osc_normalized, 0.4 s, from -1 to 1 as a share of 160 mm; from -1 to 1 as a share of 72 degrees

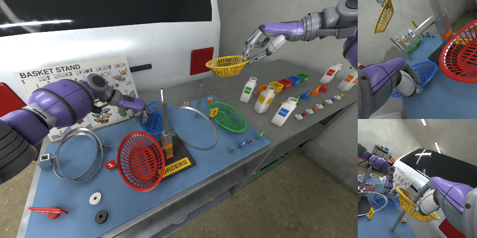R 578 -323 1114, 22 43 -88, 55 69 47, 0, tips 15 40 124, 24 53 125, 2 52 124, -11 43 55. L 632 63 853, 3 -11 -99, -4 99 -11, 0, tips 15 -39 124, 23 -53 124, 6 -52 123, -10 -43 55. Base. Head -11 44. Camera 180 -16 1273, 71 -14 -69, -19 -98 0

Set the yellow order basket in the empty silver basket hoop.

[0.000, 0.000, 0.000, 0.000, 0.000, 0.000, 1.00, 0.000, 0.000, 0.000, 0.000, 0.000, 0.000, 0.000, 0.000, 0.000, 0.000, 0.000, 0.000, -0.003, -0.001, -0.098, 0.043, 0.002, 0.000, 1.00, 0.004, -0.021, -0.014, 0.001, -0.014, 0.010, -0.001, -0.006, 0.003, 0.000, 0.000, 0.000, 0.000, 0.000, 0.000, 0.000, 0.000]
